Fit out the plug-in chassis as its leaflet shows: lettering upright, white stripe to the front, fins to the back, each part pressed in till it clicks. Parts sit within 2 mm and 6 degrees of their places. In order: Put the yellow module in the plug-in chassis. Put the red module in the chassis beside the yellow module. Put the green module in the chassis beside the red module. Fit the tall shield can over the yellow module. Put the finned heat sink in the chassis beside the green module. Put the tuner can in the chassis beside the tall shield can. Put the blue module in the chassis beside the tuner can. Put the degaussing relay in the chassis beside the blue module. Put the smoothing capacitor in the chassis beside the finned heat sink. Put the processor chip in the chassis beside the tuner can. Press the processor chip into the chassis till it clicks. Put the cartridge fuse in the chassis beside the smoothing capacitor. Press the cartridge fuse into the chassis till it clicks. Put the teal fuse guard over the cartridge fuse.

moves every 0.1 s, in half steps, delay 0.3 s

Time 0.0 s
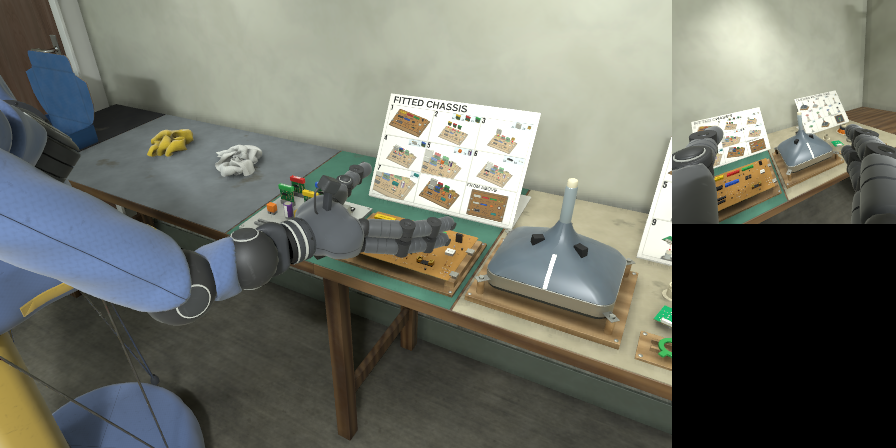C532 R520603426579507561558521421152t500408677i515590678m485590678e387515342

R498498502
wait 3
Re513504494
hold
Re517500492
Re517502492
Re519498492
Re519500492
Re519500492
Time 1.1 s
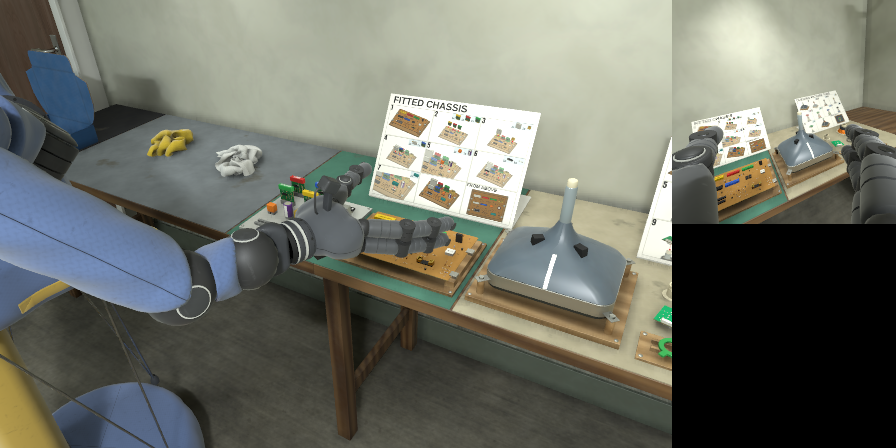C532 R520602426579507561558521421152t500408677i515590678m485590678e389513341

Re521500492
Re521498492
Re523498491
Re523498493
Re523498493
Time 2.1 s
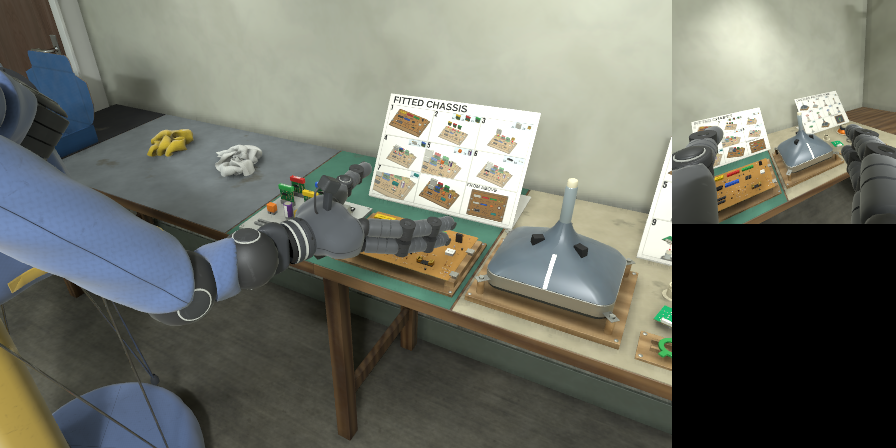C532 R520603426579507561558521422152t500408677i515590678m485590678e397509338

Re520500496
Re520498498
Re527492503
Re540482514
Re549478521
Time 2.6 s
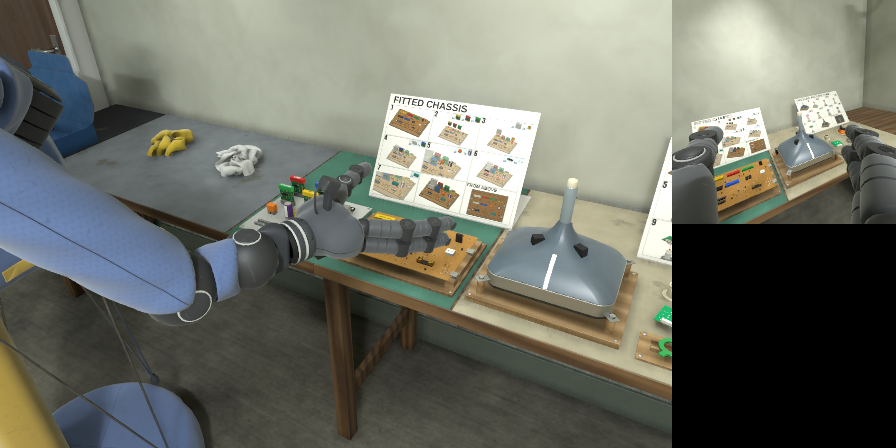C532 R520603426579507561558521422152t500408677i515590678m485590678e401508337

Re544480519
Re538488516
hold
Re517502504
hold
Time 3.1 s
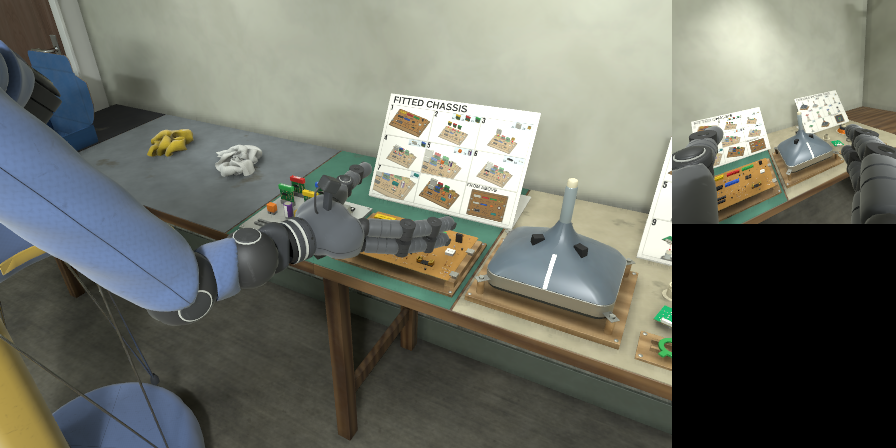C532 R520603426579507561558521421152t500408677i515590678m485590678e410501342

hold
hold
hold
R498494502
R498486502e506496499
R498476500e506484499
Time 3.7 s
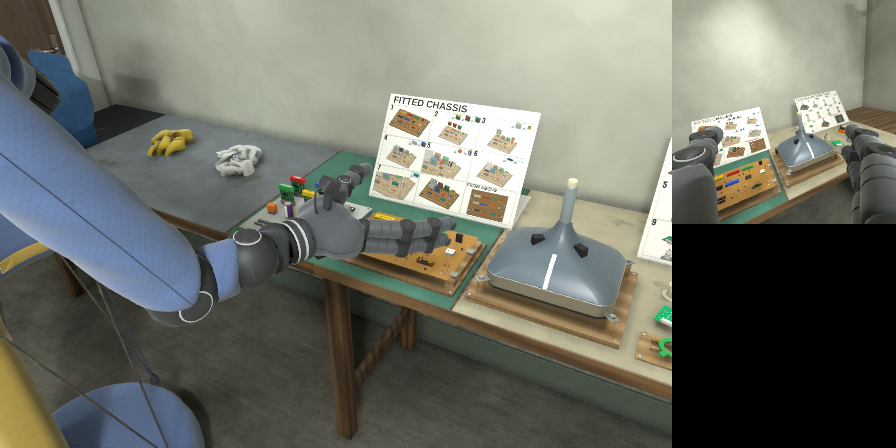C532 R520603426579507561558521422152t500408677i515590678m485590678e411501343

R498464500e506472499
R498454502e504464500
R498444502e500454500
R496442502e498454500
R496450502e502460500
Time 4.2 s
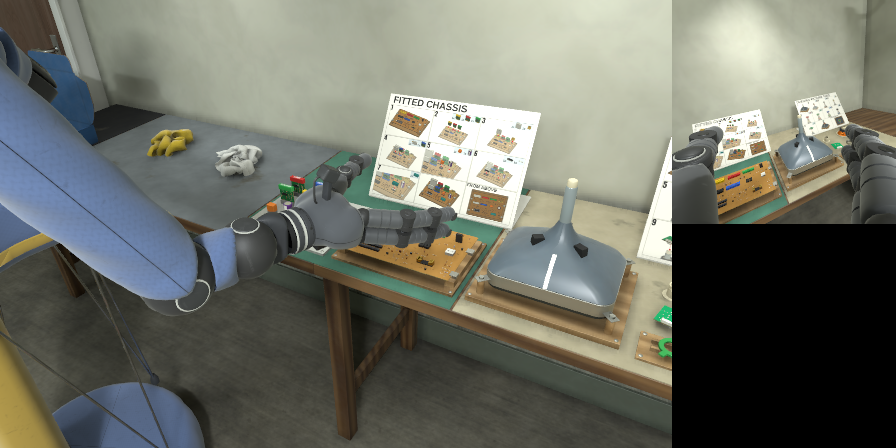C532 R521596426579507561558521422152t500408677i515590678m485590678e411494343

R498458502e506466499
R500462500e508470497
R500458500e506468497
R498454502e506464499
R496456502e506464499
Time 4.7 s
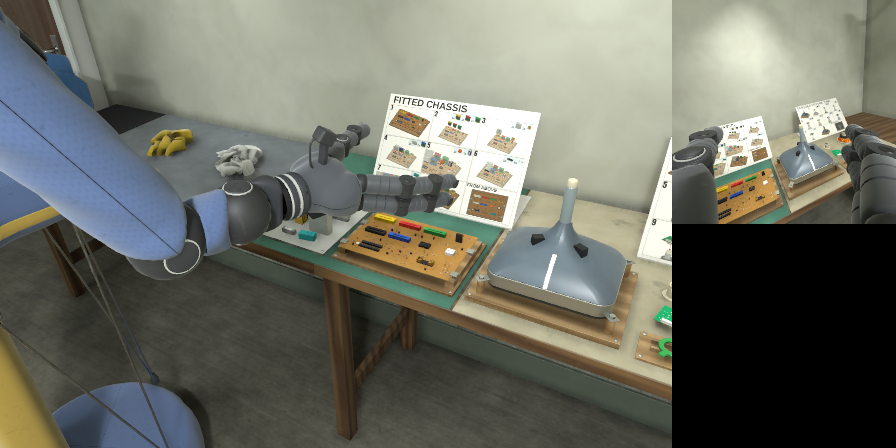C532 R520584426579507561558521421152t500408677i515590678m485590678e410482343

R496456502e506464499
R498456502e506466497
R498454502e504464498
R498454500e506464497
R498454502e506462499
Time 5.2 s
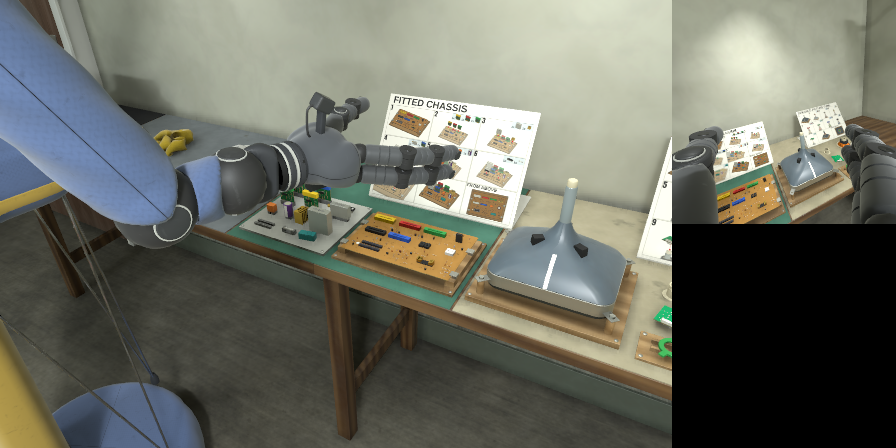C532 R520572426579507561558521421152t500408677i515590678m485590678e410471343

R498456502e508466499
R498454502e506464499
R498454502e506464497
R498458502e508466497
R498466500e514472496
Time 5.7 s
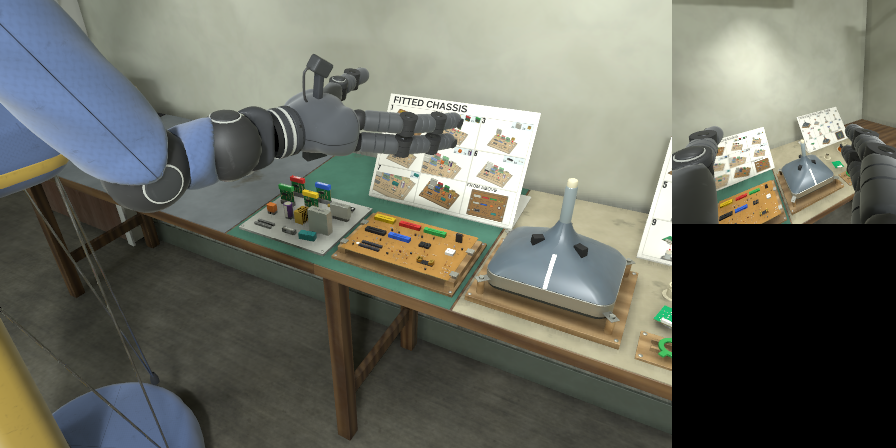C532 R520561426579507561558521422152t500408677i515590678m485590678e410460343

R498476500e512484497
hold
hold
hold
hold
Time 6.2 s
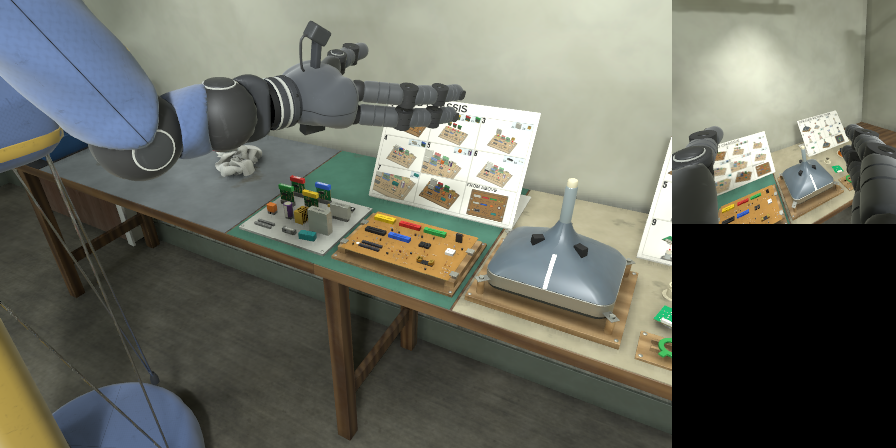C532 R520554426579507561558521422152t500408677i515590678m485590678e411453342

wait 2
B500498500
B499495500
B498491501
B497486501
B497482502
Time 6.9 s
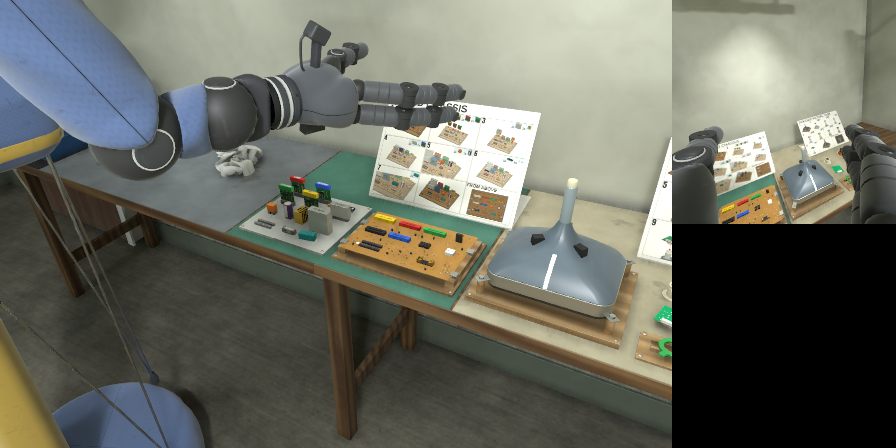C532 R521554426579507561558520421152t500408677i515590678m485590678e412452342

B496479502
B496476502
B495472502
B494469502
B494466503
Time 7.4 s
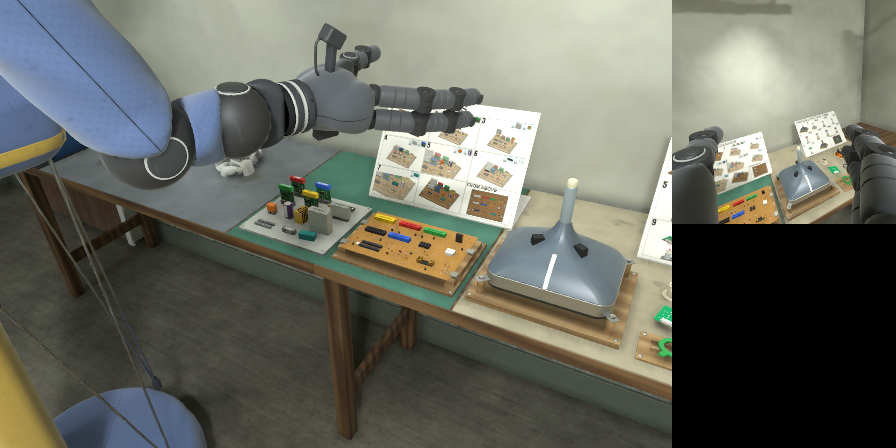C532 R527554418579507561559521422152t500408677i515590678m485590678e418453334

B494464503
B493461503
B493459503
B493458504
B492457504
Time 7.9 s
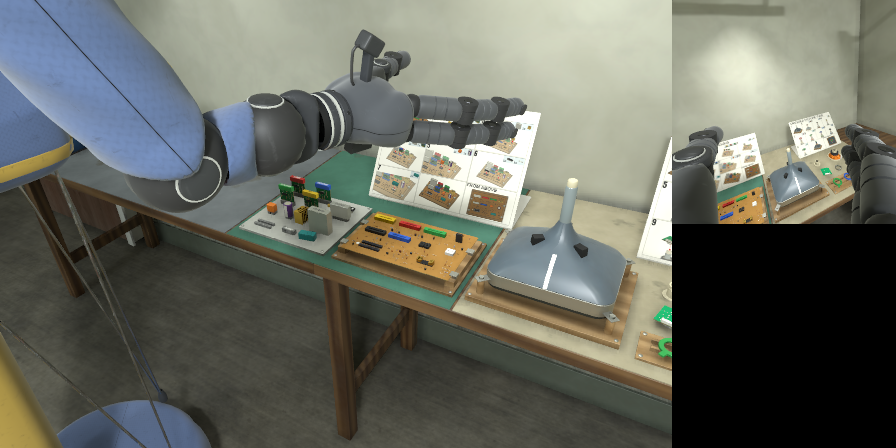C532 R537554407578507562560521422152t500408677i515590678m485590678e430453320

B492456503
B492456503
B492457504
B492457504
B493457503
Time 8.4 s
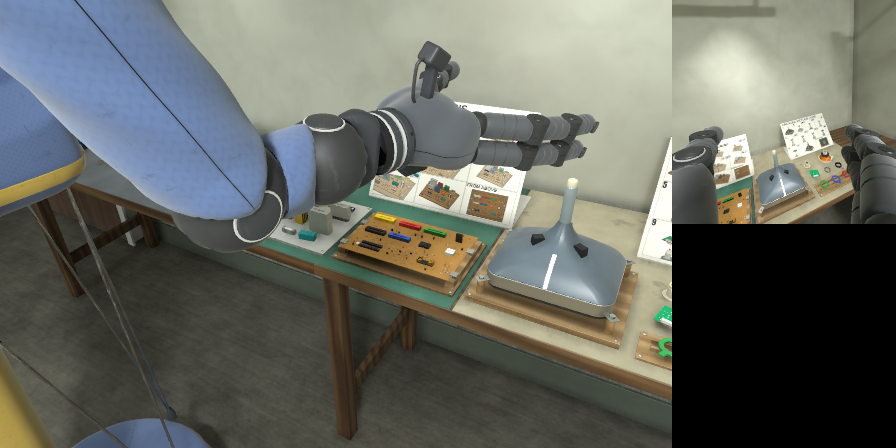C532 R550554391577507563561521423152t500408677i515590678m485590678e445452303

B493458503
R498498502 B493460503
B493463503
B493465503
B494467503
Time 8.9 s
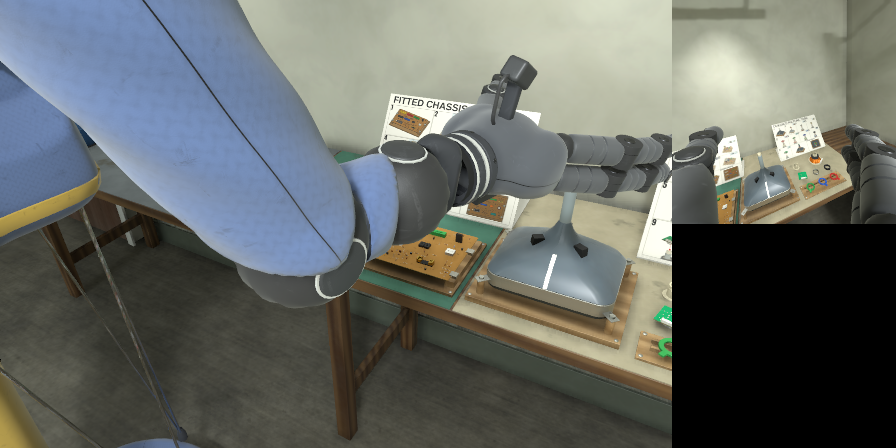C532 R564554375577507564562521424152t500408677i515590678m485590678e460452286

B495470503
B495473502
B496476502
B497480502
B497484501
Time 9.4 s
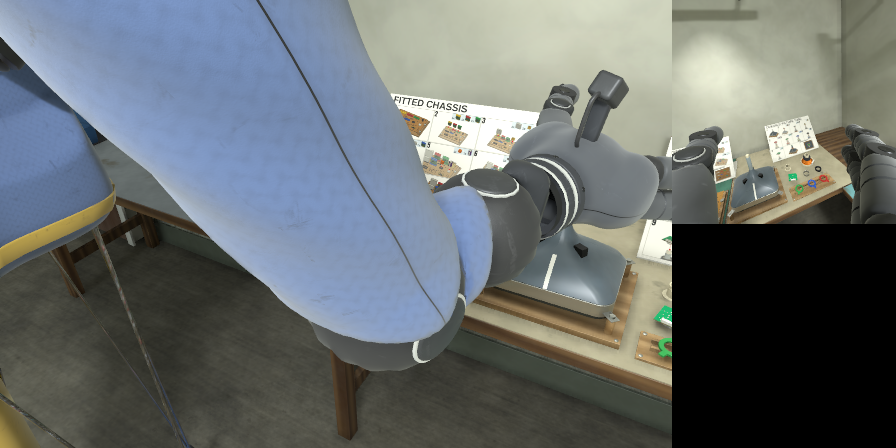C532 R576554363576507565562521425152t500408677i515590678m485590678e471452274

B497488501
B498492501
hold
hold
hold
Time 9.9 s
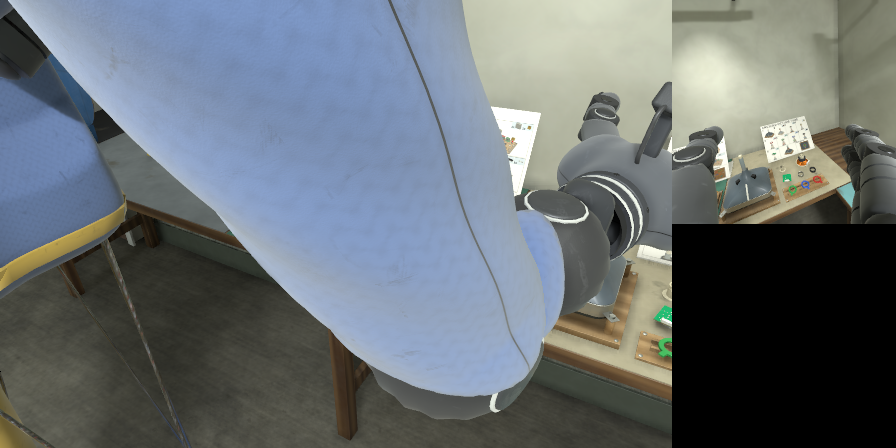C532 R581554357576507565563521425152t500408677i515590678m485590678e476452268

R495498513505498506500t500506500i500494500m500494500
R491498523510498515500t500512500i500488500m500488500
R485498542517496524500t500511500i500489500m500489500
R479496559522494534500t500510499i500490499m500490499
R471498580530494547500t500507499i500489499m500489499
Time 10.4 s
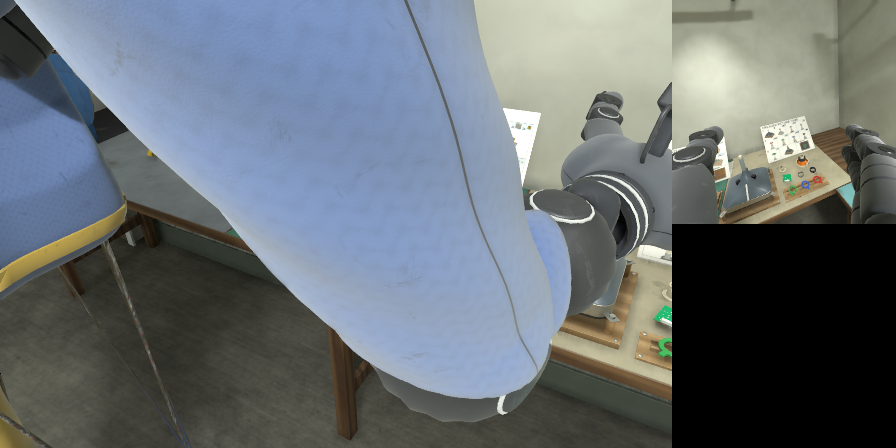C532 R580554359575508566562526426147t500414677i515584679m485584679e477452268

R464500595535494558500t500506500i500489500m500489500
R462502605537494564500t500506500i500488500m500488500
R462502607536496566500t500507500i500494500m500494500
R462506607534498569500t500508500i500495500m500495500
R462508607532500571500t500508500i500497500m500497500
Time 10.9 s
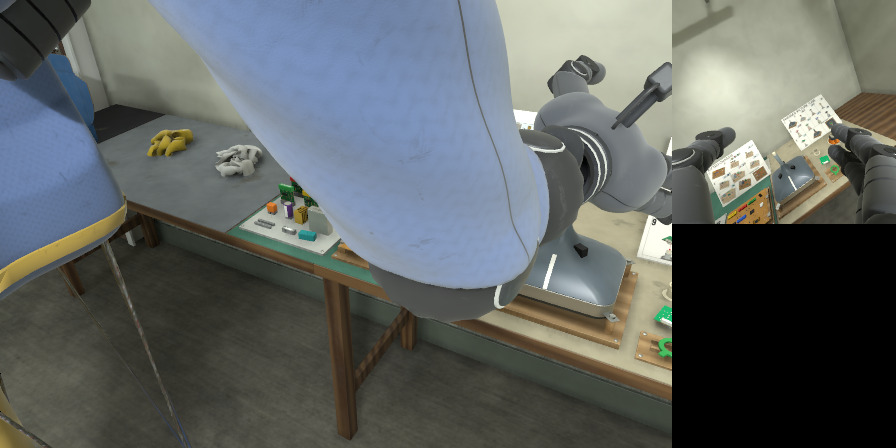C532 R574555378567518572548564440120t500426677i515568678m485568678e478447272

R462508607528502573500t500499500i500496500m500496500
R460508607526504573500t500508501i500488500m500488500
R460512607524506574500t500503500i500499500m500499500e550504529
R460514607523508574500t500508500i500496500m500496500
R462518607519510574500t500500499i500505500m500505500
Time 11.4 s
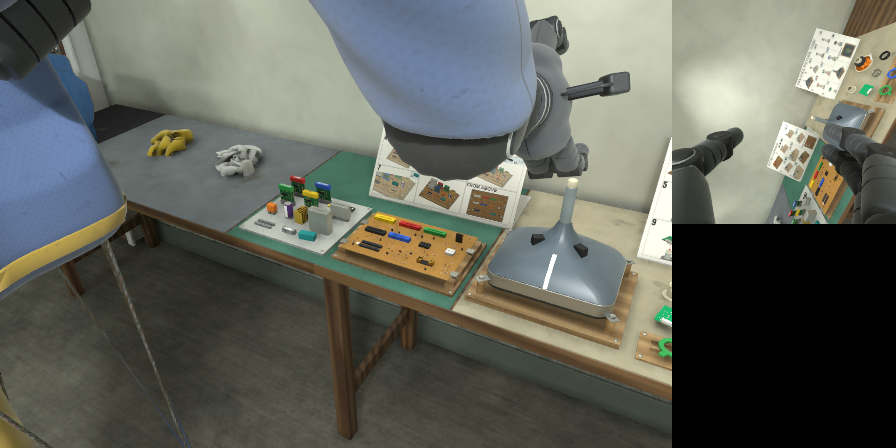C532 R564558406551533579495593465104t500434677i515561678m485561678e486445277

R464518605517512575500
R464520605513514575500
R462522605511516575500e578556529
R462524605507518576500e582572531
R461526601504518574500e582590529
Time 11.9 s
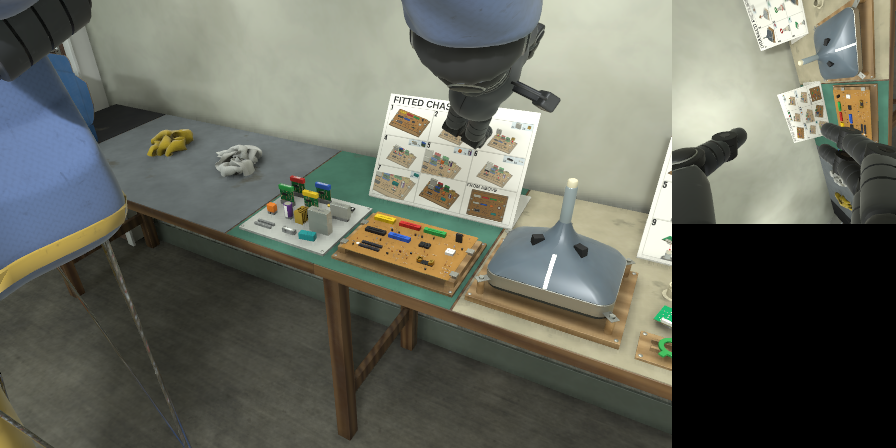C532 R554563434532546583434573485098t500439676i515559678m485559678e503454284

R468524586501518564500
R474520569500516552500
R475518561499514544500
R479512547498510534500
R486508532499508522500
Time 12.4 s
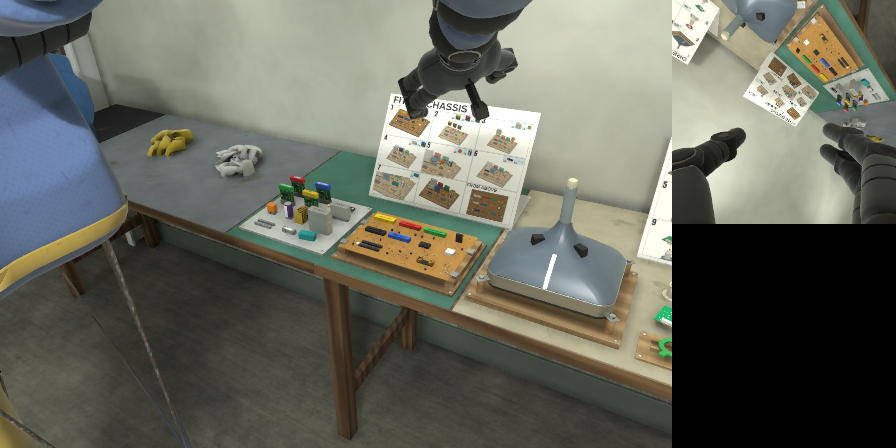C532 R545571459513556582402520502099t500438676i515560678m485560678e523478291

R488504521498506514500e517556508
R490504519497504512500e512560503
R492504517499504510500e508576501
R494506515499504512500e506604501
R496500517497504510500e507620505
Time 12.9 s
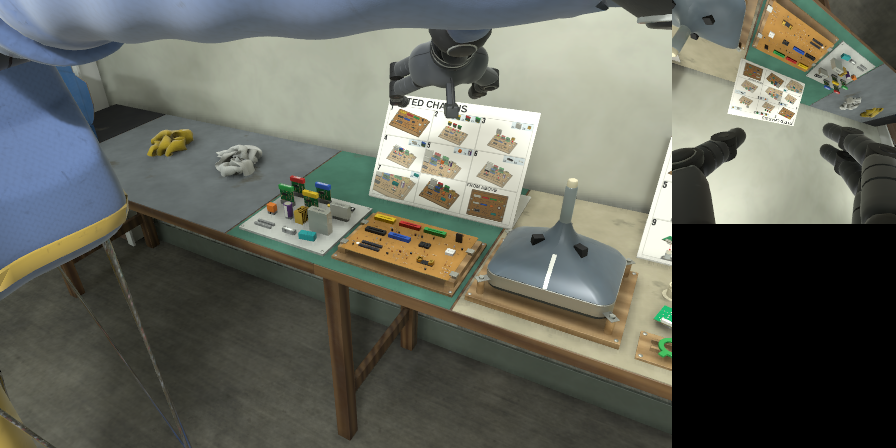C532 R541575468505559580401496510099t500438676i515560678m485560678e531501294

R490504519497504512500e508616519
R488504521497504510500e509594523
R488504521497504510500e506574521
R490504519497504512500e506556521
R490504517497504512500e506544519
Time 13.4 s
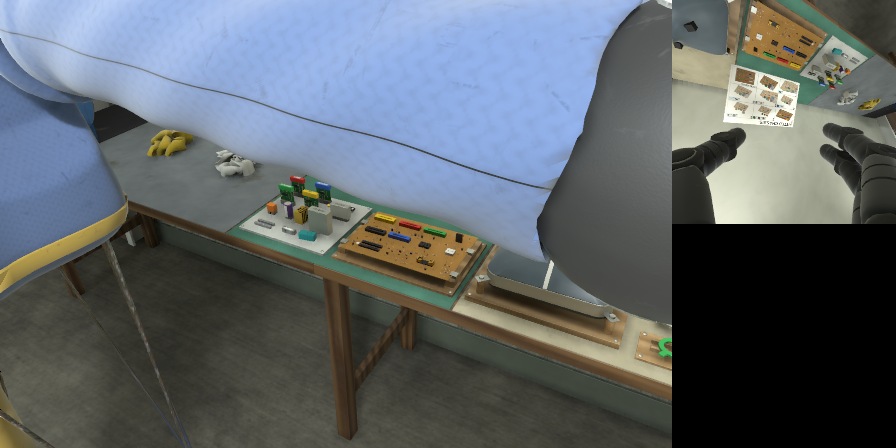C532 R540576472502561580402485514099t500438676i515560678m485560678e533531297

R489508523498506516500
R484514536495510525500
R481520546493514531500
R482520552492514533500
R478526557488516540500
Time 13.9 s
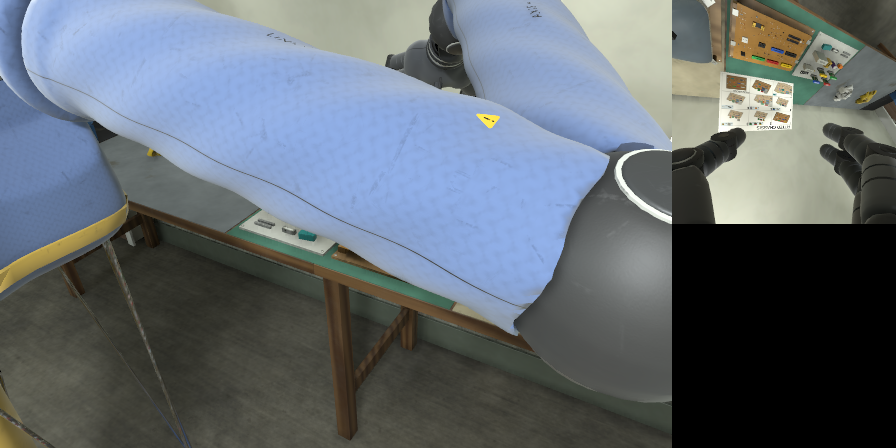C532 R538579478497562579406473518099t500438676i515560678m485560678e536548307

R472536570486520550500
R467546582482526558500
R468556590477530563500
R468560590473530565500
R466564588469530564500e511544617
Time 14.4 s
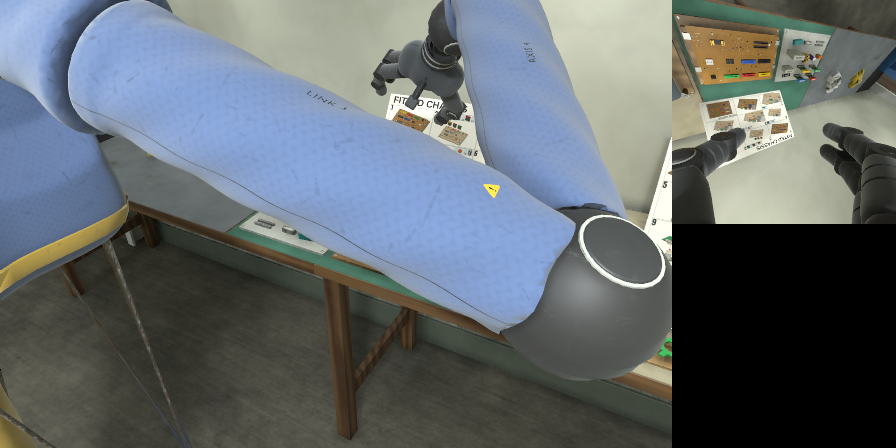C532 R533587493485566574427442536099t500438676i515560678m485560678e541569333

R467570582467532562500e514520605
R471574578464534558500e516500591
R472580574462534559500e518490585
R477584567460532555500e514494585
R481592559456532553500e508498586
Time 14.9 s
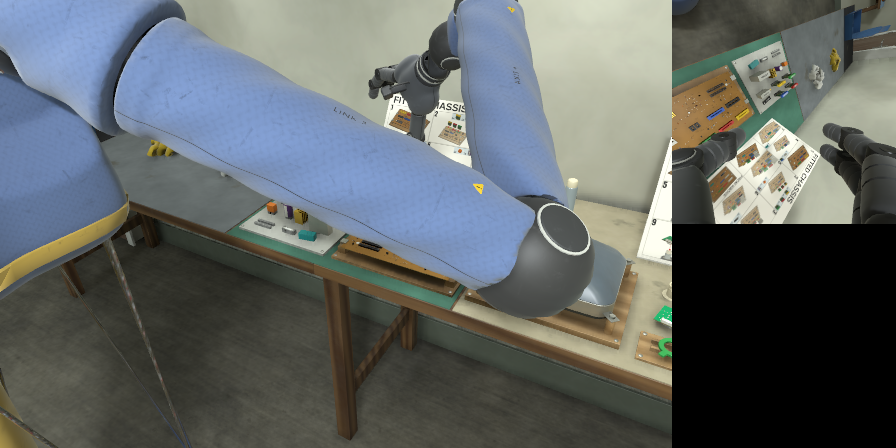C532 R525606516465569563482429568099t500438676i515560678m485560678e545580363

R482598550454534552500e500508587
R485598542453532548500e499502581
R487596528455530543500e496504573
R494580519460526535500e499494561
R495560507470518523500e499496544
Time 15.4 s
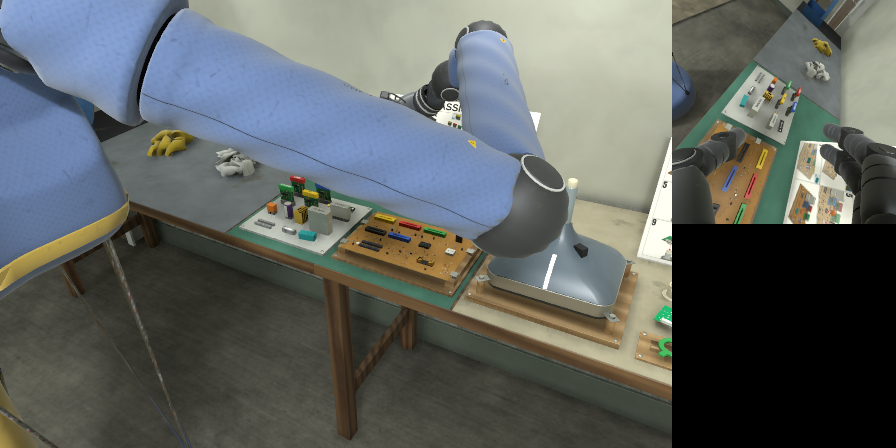C532 R519633533445569547538470588099t500438676i515560678m485560678e546580386

R498534502483510512500
R498514500492504503500
R496500500498502500500
hold
R498498498
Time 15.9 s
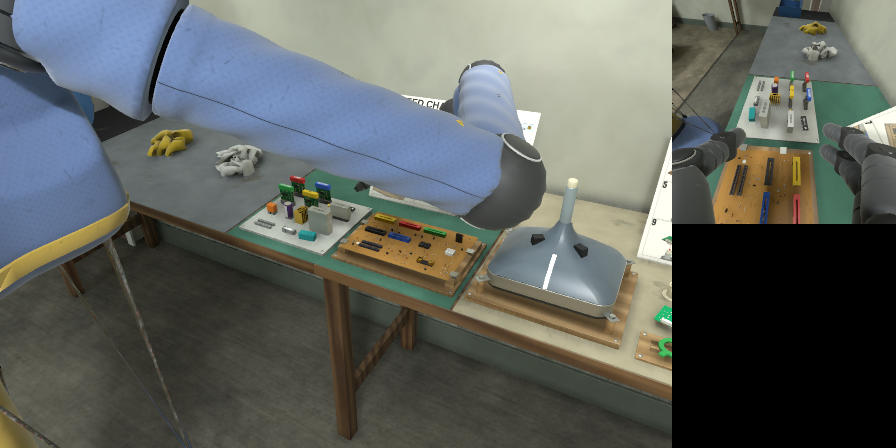C532 R518647535437567540553500585099t500438676i515560678m485560678e545580396

hold
hold
hold
hold
hold
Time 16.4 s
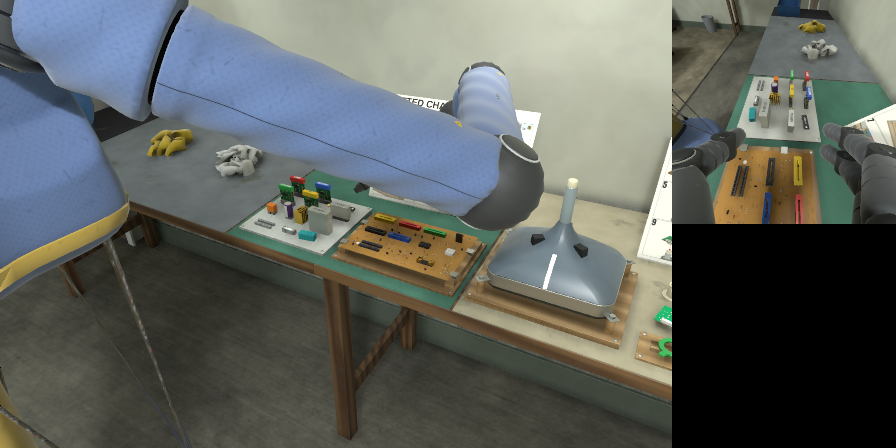C532 R518647535437567540554500584099t500438676i515560678m485560678e545580396

R496494498
R494494499
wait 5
R489496507t500510500i500492500m500492500
R478498517t500514500i500488500m500488500
R463498526498500498500i500488500m500488500
R452500536498502496500t500508500i500488500m500488500
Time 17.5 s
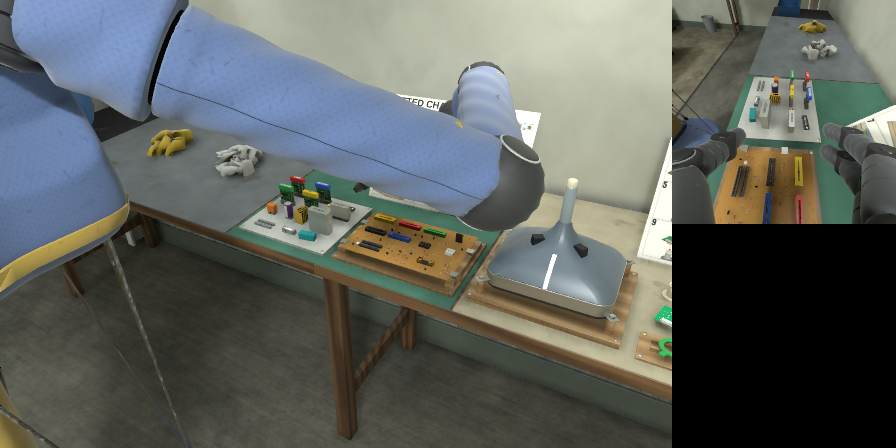C532 R518647535437567540554500584099t500438676i515560678m485560678e545580396

R433502552t500511500i500488500m500488500
R420510561500502496500t500511500i500488500m500488500
R411514568498504496500t500511500i500488500m500488500
R411520566t500512500i500488500m500488500
R413530566500502496500t500512500i500488500m500488500e467526562
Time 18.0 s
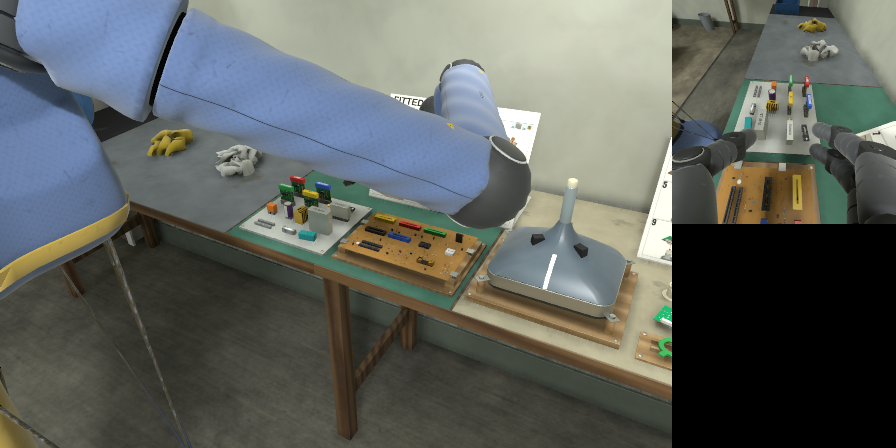C532 R504648546439568540555500584059t500459676i515540678m485540678e541584405

R419538564500504496500t500512500i500488500m500488500e467524560
R432542554500504496500t500502499i500498499m500498499
R446546538t500511496i500491497m500491497
R466540524500502498500t500502500i500499500m500499500
R481534512500502498500t500510497i500492498m500492498
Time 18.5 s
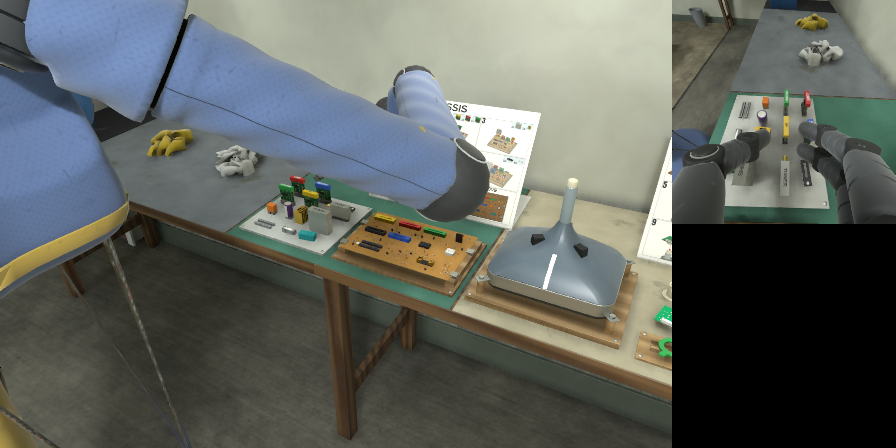C532 R484656562441570540557500582028t500474676i515525678m485525678e532591421

R490522503t500516494i500487496m500487496
R496516498t500498501i500501501m500501501
Rt500503500i500497500m500497500
R498500500t500490505i500506503m500506503
hold
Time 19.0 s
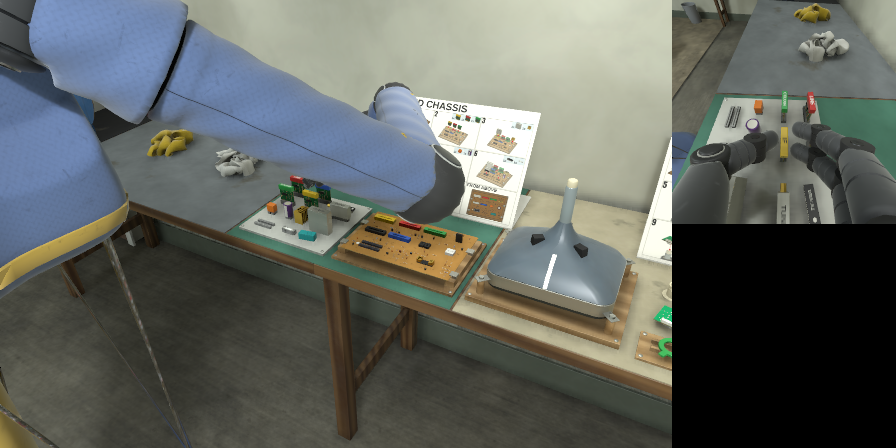C532 R478666566442571540557500582003t500488671i515514675m485514675e528595424

hold
Ri500502501m500502501
hold
hold
R498502500500502498500
